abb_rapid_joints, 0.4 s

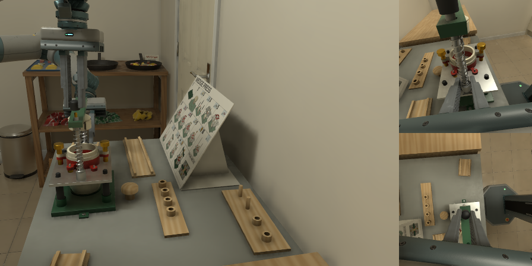R joints 124 24 -100 114 -58 92 8, 460 -97 1098, -4 -17 -99, -97 24 0, 20. L joints 88 61 -106 127 120 -29 129, 461 94 916, -1 -83 -56, -100 1 0, 24. Torso joints 645. Base. Camera 536 -932 1326, 25 90 -35, 97 -25 4
T_ROB_R: MoveAbsJ [124.5,24.4,-100.4,114.1,-58.3,91.9,8.3], vmax, fine, tool0;
T_ROB_R: g_MoveTo 20.4;
T_ROB_L: MoveAbsJ [88.3,60.7,-105.6,127.0,120.1,-29.3,128.9], vmax, fine, tool0;
T_ROB_L: g_MoveTo 23.8;
Set_torso [644.6];
Set_base [0.0,0.0,0.0];

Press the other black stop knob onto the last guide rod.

T_ROB_R: MoveAbsJ [123.9,24.2,-100.6,114.5,-58.9,91.4,8.7], vmax, fine, tool0;
T_ROB_R: g_MoveTo 10.0;
T_ROB_L: MoveAbsJ [88.4,60.8,-105.7,127.1,119.9,-29.3,129.0], vmax, fine, tool0;
T_ROB_L: g_MoveTo 13.9;
Set_base [-0.1,-0.1,0.0];
